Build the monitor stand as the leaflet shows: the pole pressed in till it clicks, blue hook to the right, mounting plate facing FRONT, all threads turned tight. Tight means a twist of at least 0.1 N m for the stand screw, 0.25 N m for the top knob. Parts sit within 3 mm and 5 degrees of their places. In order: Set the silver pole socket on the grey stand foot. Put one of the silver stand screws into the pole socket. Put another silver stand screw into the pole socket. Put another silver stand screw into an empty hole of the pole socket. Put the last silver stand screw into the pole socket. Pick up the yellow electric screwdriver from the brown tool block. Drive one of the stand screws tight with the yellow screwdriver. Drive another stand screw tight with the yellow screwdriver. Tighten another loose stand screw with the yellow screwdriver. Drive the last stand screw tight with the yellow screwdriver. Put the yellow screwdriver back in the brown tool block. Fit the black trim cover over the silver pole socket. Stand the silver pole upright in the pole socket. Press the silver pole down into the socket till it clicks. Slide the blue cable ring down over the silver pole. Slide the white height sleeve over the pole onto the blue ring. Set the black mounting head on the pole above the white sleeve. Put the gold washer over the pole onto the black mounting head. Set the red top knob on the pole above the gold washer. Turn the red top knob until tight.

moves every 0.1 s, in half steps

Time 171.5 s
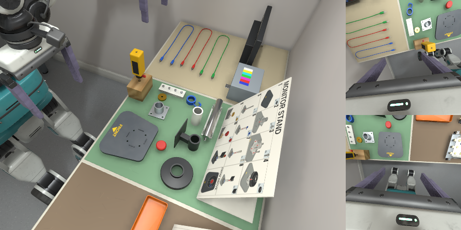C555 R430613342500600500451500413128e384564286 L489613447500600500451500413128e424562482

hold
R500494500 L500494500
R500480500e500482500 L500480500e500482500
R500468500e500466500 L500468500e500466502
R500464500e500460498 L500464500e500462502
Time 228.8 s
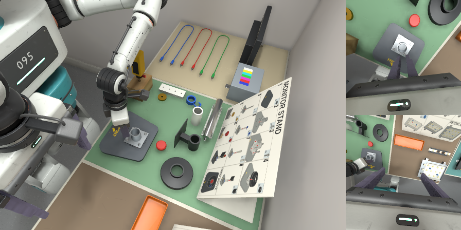C555 R451605286500600500466500406128e394557241 L464673352501600500522500402020e488580417

L502458525500536500500
L503462529500536500500
L503464531502538500500
L505464533502538500500
L504466535500536500500e487482542
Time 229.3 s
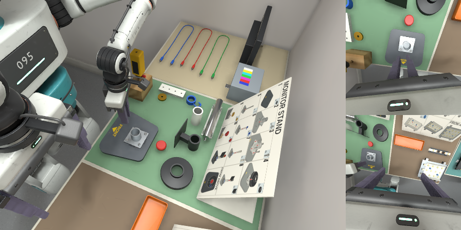C555 R451605286500600500466500406128e394557241 L464663360500600500489500401020e486575429

L504466535500536500500
L505468535502536500500
L504468535502536500500
L506468537500536500500
L504468539500536500500
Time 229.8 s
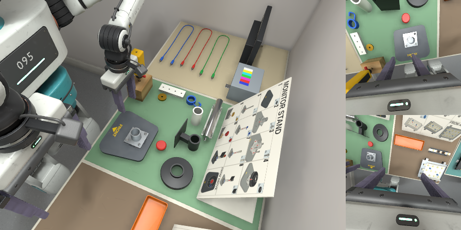C555 R451605286500600500466500406128e394557241 L466653371500600499453499412060e482572442

L504470537502536500500
L504470537502538500500
L506470537502538500500
L506470539500536500500
L504470539500536500500
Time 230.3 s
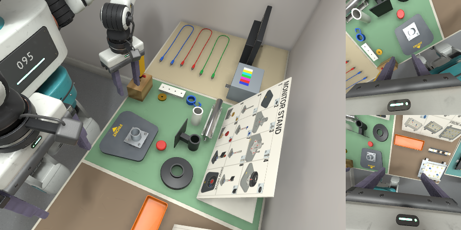C555 R451605286500600500466500406128e394557241 L467646380500600499428500431060e476573455

L504470539502536500500e475500541
L506472539502536500500e474498536
L506472539502536500500
L506472539500538500500
L506472539500538500500
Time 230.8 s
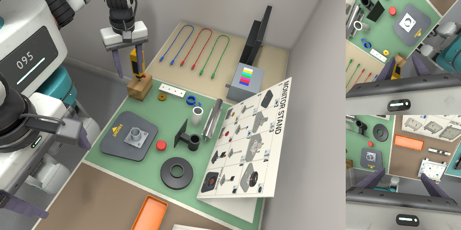C555 R451605286500600500466500406128e394557241 L469637392500600499407499463060e469575466

L504472539502536500500
L506472539502536498500
L506474541500536498500
L506474541500536500500
L506474541502536500500
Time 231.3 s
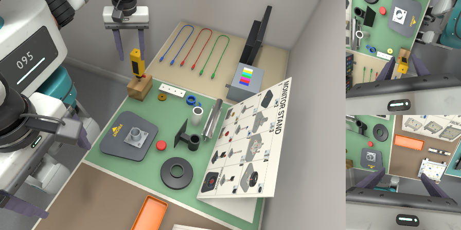C555 R451605286500600500466500406128e394557241 L470630402500600499400500494060e461579476

L505476543502536500500
L505480543502538500500
L505486543502538500500
L506500541500536500500
L504514535500534500500
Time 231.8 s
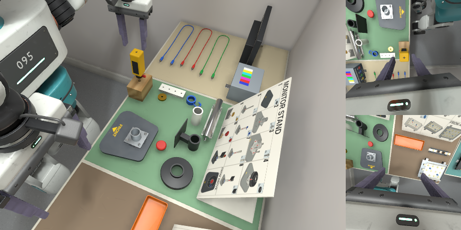C555 R451605286500600500466500406128e394557241 L471626415500600499405500532060e454584482

L503522521502524498500
L501524508502512498500
L502516502500504500500
hold
L500500500500500500500
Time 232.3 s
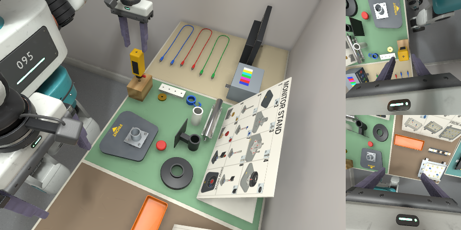C555 R451605286500600500466500406128e394557241 L472630417500600500408500540060e450587485

hold
hold
hold
L500510500
L500522500
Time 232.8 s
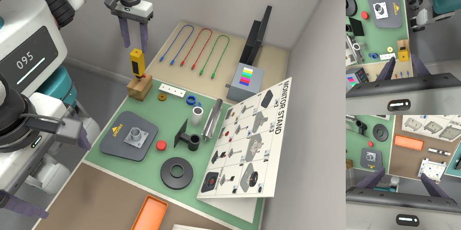C555 R451605286500600500466500406128e394557241 L472632417500600500408500540060e450588485

L498540500
L498556498502500500500
L500570500
L500576500
L500566500
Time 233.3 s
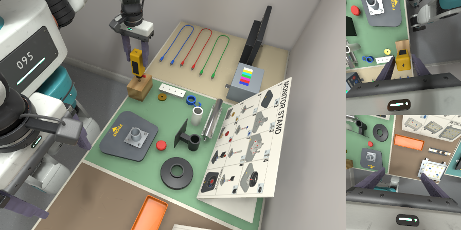C555 R451605286500600500466500406128e394557241 L472647416500600501408499540060e448591486

L500550500
L500534500
L500520500
L500510500
hold
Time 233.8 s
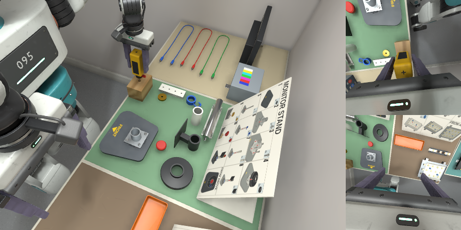C555 R451605286500600500466500406128e394557241 L472656416500600501408500540060e447593487

hold
L500498500500500500460
L500498500500500500460
L500500500500500500460
hold
L500500500500500500460
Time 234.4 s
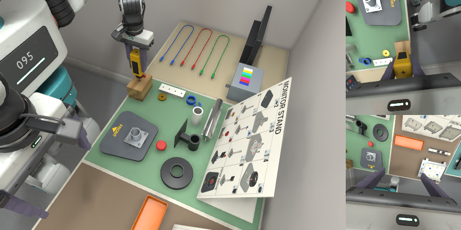C555 R451605286500600500466500406128e394557241 L471656417500600501408499540042e447593487

L500500500500500500490
L500500500500500500490
L500500500500500500490
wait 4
L500488500
L500474500
L500452500
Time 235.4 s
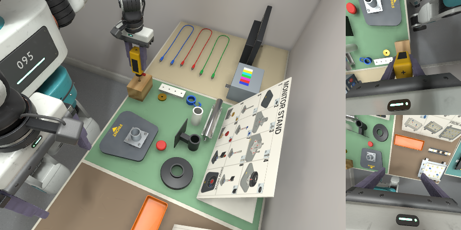C555 R451605286500600500466500406128e394557241 L471652417500600501408499540042e447593487

L500430498
L501420496
L501420492e518472489
L498432475e530460478
L497446453500500500500
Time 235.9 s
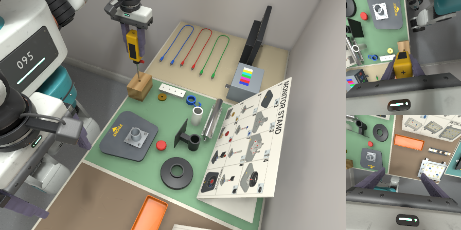C555 R451605286500600500466500406128e394557241 L471632413500600501408500540042e452586483

L496464426
L494478410
L493490404
L491498403
L493502406e549460419
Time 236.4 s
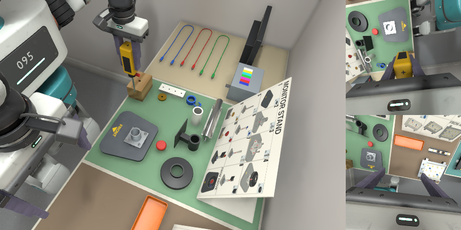C555 R451605286500600500466500406128e394557241 L469629388500600501408499540042e470573464

L492506408e542464418
L493512406496500499500e538474413
L493518404e535482408
L496530414e528492411
L497544429e524504427
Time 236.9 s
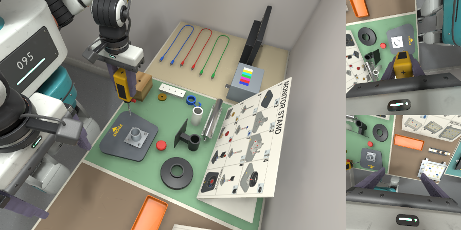C555 R451605286500600500466500406128e394557241 L467634364500600501408499540042e481566439

L497554455
L499558480
L501548494
L500530500
L500512502
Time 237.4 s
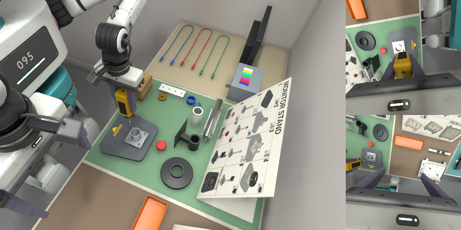C555 R451605286500600500466500406128e394557241 L467646359500600500408500540042e484571432

hold
L500500500
hold
L500498500
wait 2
L503502507
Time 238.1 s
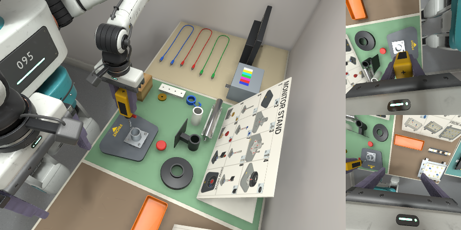C555 R451605286500600500466500406128e394557241 L467647359500600500408500540042e484572432

L506508513
L508514515
L506516511
L503516507
L500514502
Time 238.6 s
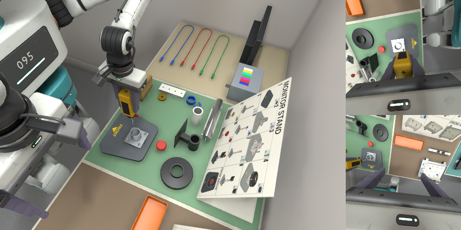C555 R451605286500600500466500406128e394557241 L469650362500600500408500540042e484574436

L500512500
L500516500
L502518500
hold
hold
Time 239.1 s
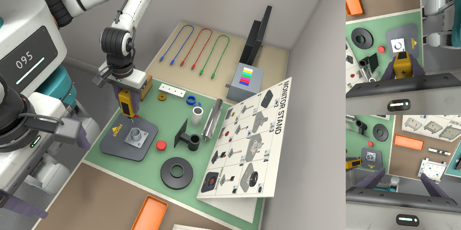C555 R451605286500600500466500406128e394557241 L469651362500600500408500540042e485574435

hold
hold
hold
hold
L500518500
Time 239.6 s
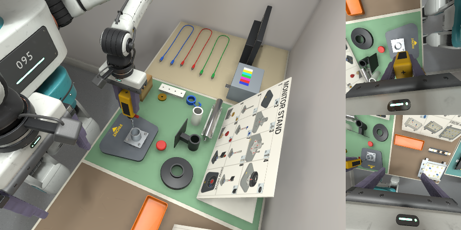C555 R451605286500600500466500406128e394557241 L469651362500600500408500540042e485575435

hold
hold
hold
hold
hold
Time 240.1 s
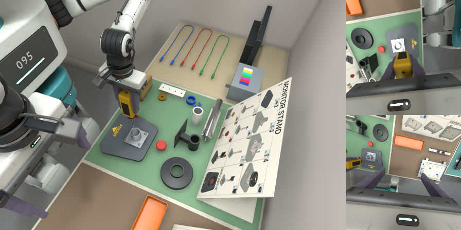C555 R451605286500600500466500406128e394557241 L469651362500600500408500540042e485575435

hold
L502516502
hold
hold
L500516500
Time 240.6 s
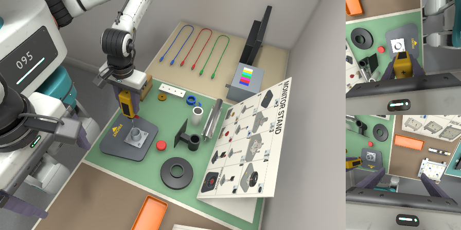C555 R451605286500600500466500406128e394557241 L469652362500600500408500540042e485575435

hold
hold
hold
hold
hold
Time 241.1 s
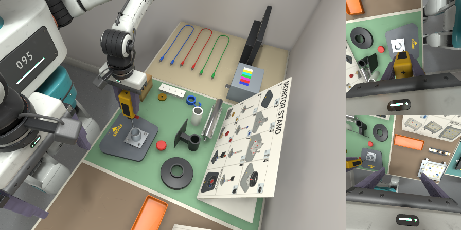C555 R451605286500600500466500406128e394557241 L469652362500600500408500539042e485575435

hold
hold
hold
hold
hold
L500506502
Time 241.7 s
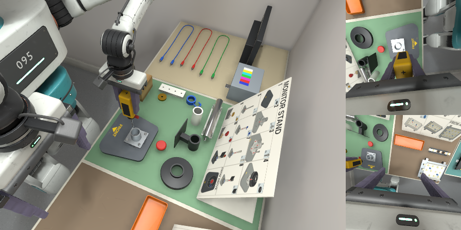C555 R451605286500600500466500406128e394557241 L469652362500600500407500538042e485575435

L500500502e497494504
L500498500500502500500e498492500
L500496500500500498500
L500494500
L502490500
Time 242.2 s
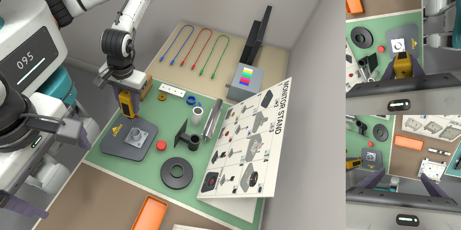C555 R451605286500600500466500406128e394557241 L469652362500600500407500538042e485574435

L502482500
L504472499
L517478495
L532490491
L541498484
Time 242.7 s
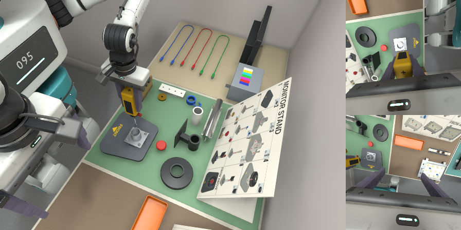C555 R451605286500600500466500406128e394557241 L473648361500600500408500538042e484573435

L544500481500502500500
L535500483
L525500486500502500500
L511500492
hold
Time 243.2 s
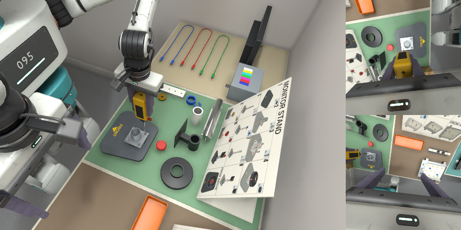C555 R451605286500600500466500406128e394557241 L481648357500600500408500540042e485575432

hold
L500498500
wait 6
L498498500
hold
hold
hold
L500506500
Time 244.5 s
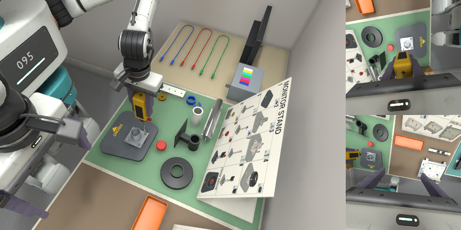C555 R451605286500600500466500406128e394557241 L481648357500600500408500540042e485575432

L500512500e500500500
L500514500
L500514500
L500514500
L500516502
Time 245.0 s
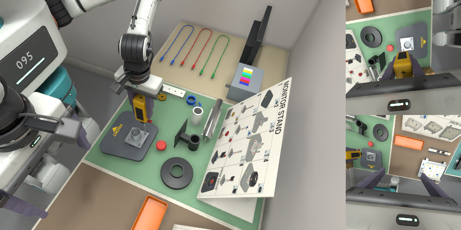C555 R451605286500600500466500406128e394557241 L481651357500600500408500540042e486575432

hold
hold
L500518502
hold
hold
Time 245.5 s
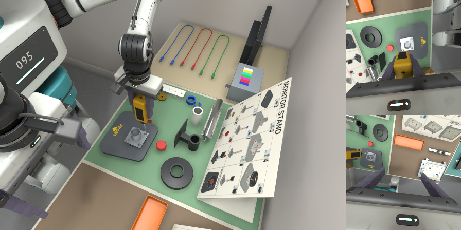C555 R451605286500600500466500406128e394557241 L481651357500600500408500540042e486575431

hold
hold
hold
hold
L500516502
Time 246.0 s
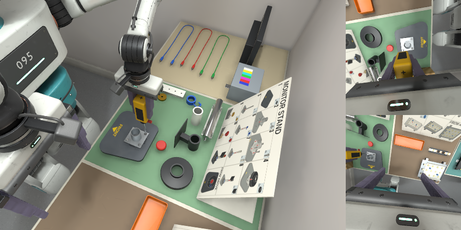C555 R451605286500600500466500406128e394557241 L481651357500600500408500540042e486575431

hold
L500516502
hold
hold
L500516502
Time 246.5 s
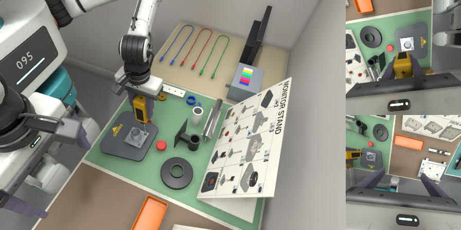C555 R451605286500600500466500406128e394557241 L481652357500600500408500540042e486576431

hold
hold
hold
hold
hold
